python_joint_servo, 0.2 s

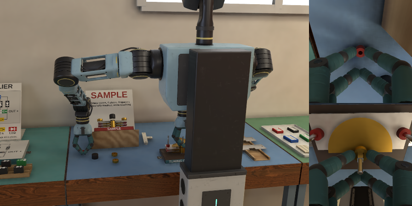R joints 62 18 -102 116 -118 83 12, 244 5 68, -9 0 -100, 0 -100 0, 15, tips 19 -15 130, 19 16 131, -19 5 127, -19 -5 127. L joints 69 79 -108 94 -97 57 -72, 358 452 17, -9 0 -100, 0 -100 0, 10, tips 19 13 131, 19 -13 131, -19 -7 128, -19 5 128. Torso joints 757. Base. Camera -1187 435 666, 95 -19 -26, -19 -98 2
right.servo_j([1.079, 0.318, -1.779, 2.030, -2.065, 1.457, 0.207])
right.gripper.move(0.015)
right.move_thumb(0.019, -0.015, 0.130)
right.move_index(0.019, 0.016, 0.131)
right.move_middle(-0.019, 0.005, 0.127)
right.move_ring(-0.019, -0.005, 0.127)
left.servo_j([1.202, 1.377, -1.880, 1.641, -1.686, 0.990, -1.259])
left.gripper.move(0.010)
left.move_thumb(0.019, 0.013, 0.131)
left.move_index(0.019, -0.013, 0.131)
left.move_middle(-0.019, -0.007, 0.128)
left.move_ring(-0.019, 0.005, 0.128)
torso.move(0.757)
base.move(0.000, 0.000, 0.000)

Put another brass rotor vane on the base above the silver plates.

right.servo_j([1.074, 0.317, -1.783, 2.021, -2.072, 1.449, 0.204])
right.gripper.move(0.000)
right.move_thumb(0.019, 0.006, 0.119)
right.move_index(0.019, -0.018, 0.112)
right.move_middle(-0.019, -0.015, 0.113)
right.move_ring(-0.019, 0.016, 0.114)
left.servo_j([1.200, 1.373, -1.881, 1.636, -1.681, 0.990, -1.263])
left.gripper.move(0.000)
left.move_thumb(0.019, 0.006, 0.128)
left.move_index(0.019, 0.000, 0.126)
left.move_middle(-0.019, -0.003, 0.126)
left.move_ring(-0.019, 0.000, 0.126)
